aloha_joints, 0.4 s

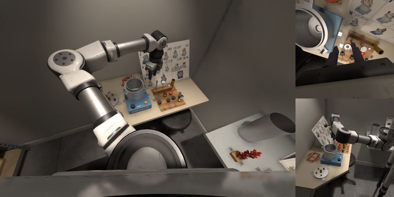R joints -47 106 90 106 80 88 69, 730 -39 184, 6 8 -100, 79 -61 -1, 38. Torso joints 647. Base. Head -1 55. Camera 242 -1 624, 57 -1 -82, -2 -100 0
[-0.829, 1.851, 1.564, 1.858, 1.391, 1.539, 1.205, 0.34, 0.647, 0.000, 0.000, 0.000, -0.017, 0.959]

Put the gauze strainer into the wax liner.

[-0.567, 1.792, 1.624, 1.653, 1.393, 1.522, 1.153, 0.34, 0.647, 0.000, 0.000, 0.000, -0.018, 0.959]
